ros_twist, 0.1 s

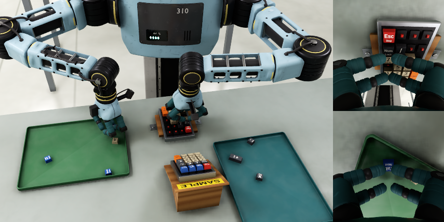R 338 -188 5, 4 -5 -100, 77 64 0, 7, tips 19 -11 109, 19 12 109, -19 11 109, -19 -11 109. L 300 49 33, -17 -4 -98, 20 -98 0, 6, tips 19 11 109, 19 -11 109, -19 -7 108, -19 7 108. Base. Camera 1044 -3 781, -72 -1 -70, -1 100 0

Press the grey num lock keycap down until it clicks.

right_twist: {linear: {x: 0.000, y: 0.000, z: 0.000}, angular: {x: 0.00, y: 0.00, z: 0.00}}
right_gripper: {position: 0.000}
right_thumb: {thumb_x: 0.000, thumb_y: 0.000, thumb_z: 0.000}
right_index: {index_x: 0.000, index_y: 0.000, index_z: 0.000}
right_middle: {middle_x: 0.000, middle_y: 0.000, middle_z: 0.000}
right_ring: {ring_x: 0.000, ring_y: 0.000, ring_z: 0.000}
left_twist: {linear: {x: 0.001, y: 0.003, z: -0.015}, angular: {x: 0.00, y: 0.00, z: 0.00}}
left_gripper: {position: 0.000}
left_thumb: {thumb_x: 0.000, thumb_y: 0.000, thumb_z: 0.015}
left_index: {index_x: 0.000, index_y: -0.006, index_z: 0.022}
left_middle: {middle_x: 0.000, middle_y: -0.017, middle_z: 0.023}
left_ring: {ring_x: 0.000, ring_y: 0.008, ring_z: 0.022}
cmd_vel: {linear: {x: 0.000, y: 0.000}, angular: {z: 0.00}}
